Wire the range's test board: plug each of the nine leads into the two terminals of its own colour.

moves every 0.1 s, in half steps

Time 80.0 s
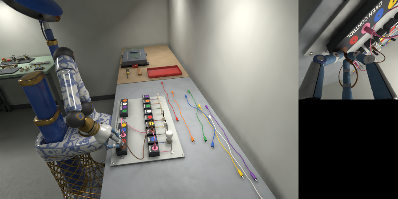C531 R454650409560577522569436534014t500478647i511500644m489500644e393555459

R500510500
R500510500
R500508500
hold
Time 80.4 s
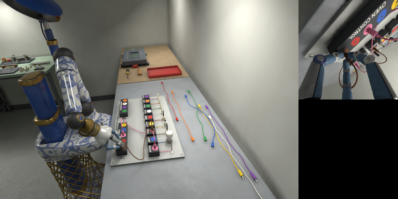C531 R454652409560577521569436534014t500478647i511500644m489500644e393556458

hold
hold
hold
Rt500504500i499502497m502502497
Rt500507500i510506499m490506499
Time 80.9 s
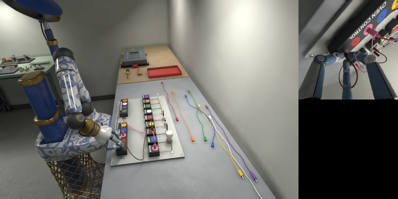C531 R454653409560577521569437534014t500480647i513501643m488501643e393556458

Rt500504500i510506499m490506499
Rt500501500i510506498m490505498
R500500500t500498500i504505502m495505502
Ri499503503m501503503
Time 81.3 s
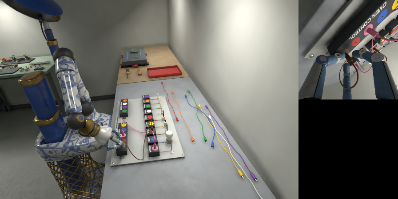C531 R454653409560577521569437534028t500482647i522508643m478508643e394556457

Ri496502504m504502504
Ri495501502m505500502
Rm504500501
hold
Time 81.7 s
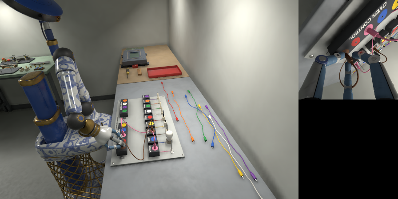C531 R454653409560577521569437534023t500481647i517510646m483509646e394556457

hold
hold
R502494502496500514500
R504488502490500530500
R508482502484500546500
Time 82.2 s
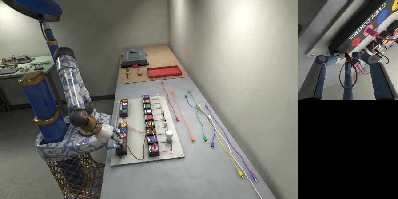C531 R454652410552583519575445536022t500481647i517510646m483509646e394555461

R510480502480500556500
R512478502478500558500
R512480502480500554500
R510486502484500544500
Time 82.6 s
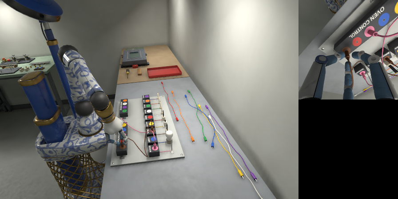C531 R455648410515599506590484541022t500481647i517510646m484509646e397555464

R508492500488500532500
R504496500494500518500
R500498500498500506500
hold
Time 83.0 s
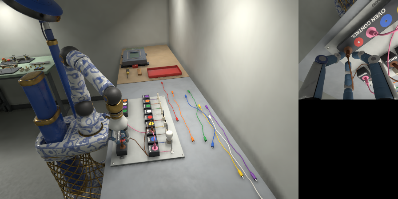C531 R456647410500600500591500541022t500481647i517510646m484509646e400555462

hold
hold
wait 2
R500502500
hold
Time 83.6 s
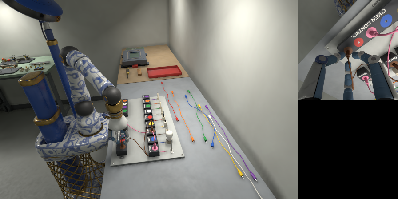C531 R456647410500600500591500541022t500481647i517510646m484509646e400555462

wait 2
R498500502t500505500i496498500m504498500
R498502502
R498502502t500505500m504498500
R498502500t500505500i496498500m504498500
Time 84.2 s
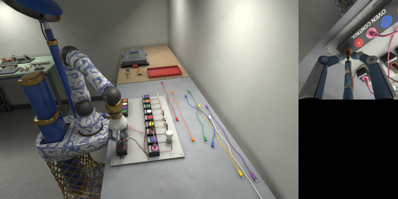C531 R455648410500600500591500541014t500486647i514508646m487507646e399555462

R500502500t500505500i496498500m504498500
R500504500t500505500i496498500m504498500
R500510500t500505500i496498500m504498500
R500516500i496498500m505497500
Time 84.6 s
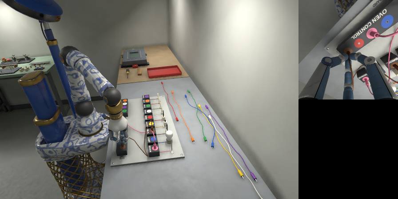C531 R455649410500600500591500541004t500492647i510506647m491506647e400555462

R500522500t500506497i493496496m508495496
R500524500t500507496i492495495m509495495
R500520502
Rt500507497m508495496
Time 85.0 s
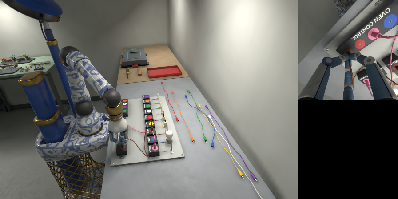C531 R455650410501600499591500541002t500493646i509505646m492505646e400555461

hold
hold
R502508502t500505498i494497498m507496497
R502500502t500498499i500500499m500500498
R502498502t500490500i507504501m493504500
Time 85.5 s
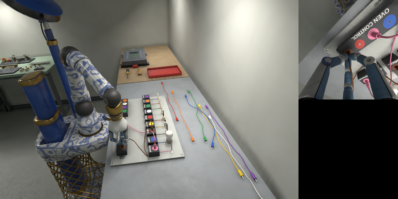C531 R455650410500600500591500541005t500490646i509505646m490505646e400555461

R502494500t500488500i509505501m491506500
R502474500t500489500i508505501m491506501
R508452502500498500500t500495500m496503500
R528424512496488504500t500499500
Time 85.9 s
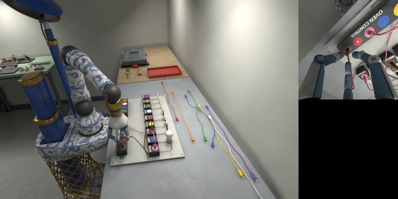C531 R456643411500600500590500543026t500479647i518510647m482510646e399555463

R554408522492476510500
R584414534488466514500
R608434544486458518500
R626456550482454520500
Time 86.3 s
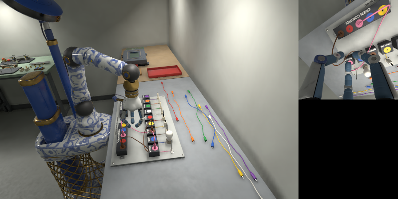C531 R474627418490599489576514564025t500479647i518510647m482510646e405556460

R634474554476450522500e594536446
R636490558472448522500
R636502558468448522500
R638512558462448520500
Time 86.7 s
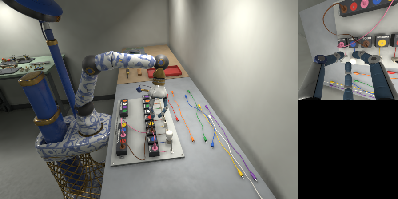C531 R502625429483592464545539580025t500479647i518510647m482510646e427566452

R636520558458450518500
R632532554456452516500
R630546548456454512500
R622566540456456508500
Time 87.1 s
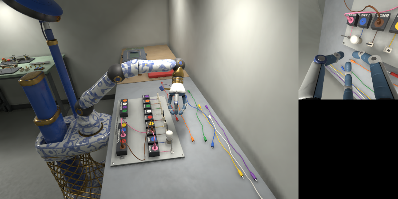C531 R529632438490575435514566574026t500479647i518510647m482510646e452582462

R608584530458460506500
R582600514464464504500
R558606500470470502500e532552512
R530592490480478498500
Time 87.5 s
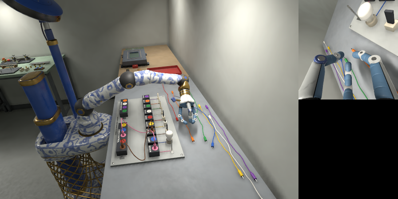C531 R544651440504557418497582557026t500479647i518510647m482510646e464597471

R514570488490488498500
R504538492496494500500
hold
hold
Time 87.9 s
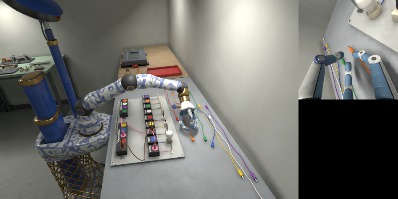C531 R545658438508554416495584554026t500479647i518510647m482510646e465600470

hold
R500502482
R500504464
R500510454
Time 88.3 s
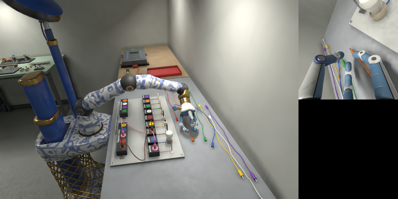C531 R545658434508554416495584554026t500479647i518510647m482510646e465599468

R500516460500500498500
R500526472
R500530486
R500530494
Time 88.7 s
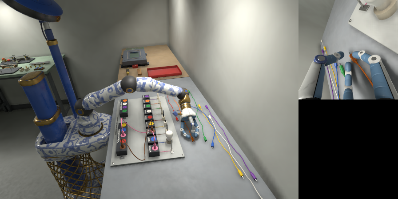C531 R546663429508554416495584554026t500479647i518510647m482510646e465601465

R500526498
R500522500
R500516500
R500512500m500502501
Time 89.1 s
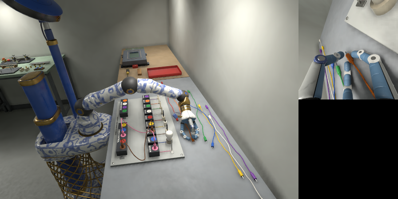C531 R546667429508554416496584554023t500479647i518506646m482507645e466602466

Ri500504501
Ri500505501m500505502
Ri500506501m499506502
Rt500498500i489498501m512497500
Ri481494492m522492488
Ri483495492
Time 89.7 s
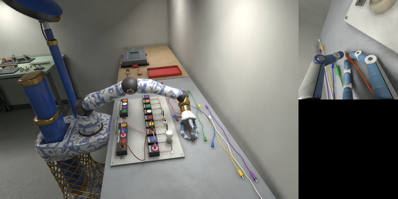C531 R546668429508554416496584554015t500478647i513502646m489503645e466603465

Ri487500494m516498490
Ri487503496m514501493
Rm513501494
Ri486502495m512501494
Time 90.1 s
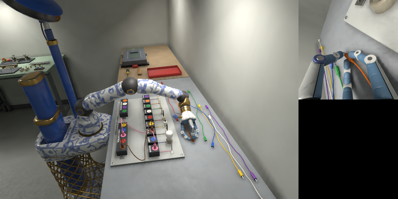C531 R546668429508554416496584554014t500478647i514501646m491501642e466603465

hold
hold
hold
Ri479495488m518494491
Ri477495487
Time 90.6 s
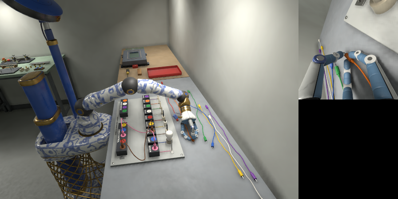C531 R546668428508554416495584554014t500478647i513501646m491501643e466603465

hold
Ri479497488m518498490
Rm519500491
hold
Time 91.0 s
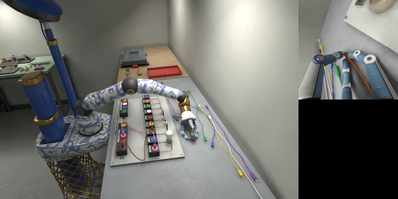C531 R546668429508554416495584554014t500478647i513500645m491498643e466603465

hold
hold
hold
R496478506
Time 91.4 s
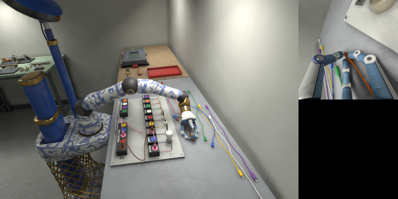C531 R546668429508554416495584554014t500478647i513501645m491498643e466603465

R488452516502502498500
R478424532510508486500e466442496
R468406546518514470500
R454398558528522454500
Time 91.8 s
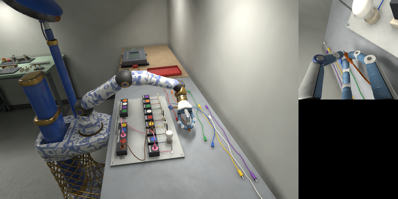C531 R542654435510559420507580559014t500478647i513501645m491498643e460591465

R444402574536526444500
R436414584542532440500
R432430592546538438500
R430448594548542440500
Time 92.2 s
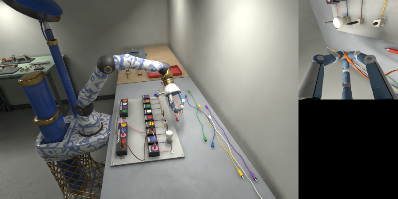C531 R530637452523572434550549572014t500478647i513501645m491498643e440571467

R430462596550544442500
R430474594554546446500
R430484594556548448500
R430492596556550452500
